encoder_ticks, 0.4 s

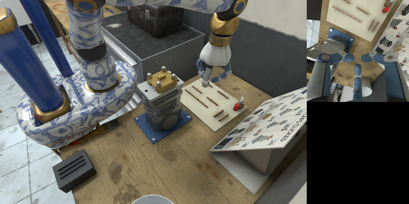R joints 103 44 77 101 -44 73 79, 340 -341 233, 0 2 -100, -7 -100 -2, 20, tips 0 -18 133, 15 9 132, -16 9 132. Torso joints 578. Base. Camera -56 -618 622, 35 58 -73, 83 -56 -4
3220,2544,2922,3201,1551,2882,2950,20,0,-18,133,15,9,132,-16,9,132,578,0,0,2048

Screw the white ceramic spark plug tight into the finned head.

3016,2706,2869,3019,1419,2927,2652,20,0,-19,133,15,9,132,-15,10,132,577,0,0,2048
